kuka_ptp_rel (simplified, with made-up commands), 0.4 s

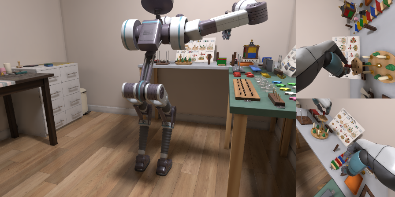R joints 83 107 -31 115 114 -64 -10, 553 -519 1058, 0 0 -100, 91 42 0, 24, tips 21 36 153, 34 80 154, 9 80 154. L joints 130 19 -76 115 46 -92 25, 711 -123 1042, 53 36 -77, -60 80 -4, 6, tips 23 -38 153, 24 -74 155, 9 -55 82. Torso joints 279. Base. Camera -1492 -495 1032, 91 32 -26, 33 -94 -2

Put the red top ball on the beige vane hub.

R: GRIP(24.7)
L: PTP_REL {A1 -0.24, A2 0.02, A3 -0.16, A4 0.11, A5 -0.29, A6 0.06, A7 0.11}
L: GRIP(0.0)
L: SET_middle({middle_x 0.0, middle_y 0.1, middle_z 1.0})
